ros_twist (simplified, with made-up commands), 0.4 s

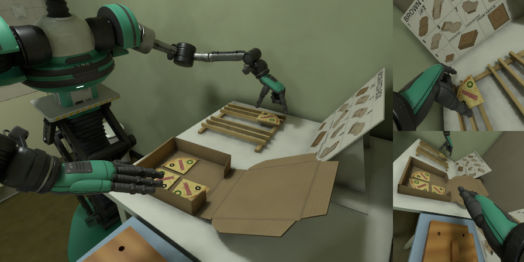R 598 -212 954, 5 17 -98, 33 93 18, 28, tips 56 104 74, 26 140 101, 5 153 102, -17 143 101, -40 124 84. L 563 521 880, 0 -1 -100, -98 -19 0, 73, tips 15 13 123, 15 -106 124, 6 -44 75, -10 -40 66, -21 -39 59. Base. Camera 968 -350 1317, -60 62 -50, 74 67 -4

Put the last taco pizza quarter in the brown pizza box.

right_twist: {linear: {x: 0.000, y: 0.000, z: 0.000}, angular: {x: 0.00, y: 0.00, z: 0.00}}
right_gripper: {position: 0.028}
right_thumb: {thumb_x: 0.000, thumb_y: 0.000, thumb_z: 0.000}
right_index: {index_x: 0.000, index_y: 0.000, index_z: 0.000}
right_middle: {middle_x: 0.000, middle_y: 0.000, middle_z: 0.000}
right_ring: {ring_x: 0.000, ring_y: 0.000, ring_z: 0.000}
right_little: {little_x: 0.000, little_y: 0.000, little_z: 0.000}
left_twist: {linear: {x: -0.004, y: -0.004, z: -0.035}, angular: {x: 0.01, y: 0.00, z: -0.01}}
left_gripper: {position: 0.072}
left_thumb: {thumb_x: 0.000, thumb_y: 0.000, thumb_z: 0.000}
left_index: {index_x: 0.000, index_y: 0.000, index_z: 0.000}
left_middle: {middle_x: 0.000, middle_y: 0.000, middle_z: 0.000}
left_ring: {ring_x: 0.000, ring_y: 0.000, ring_z: 0.000}
left_little: {little_x: 0.000, little_y: 0.000, little_z: 0.000}
cmd_vel: {linear: {x: 0.000, y: 0.000}, angular: {z: 0.000}}
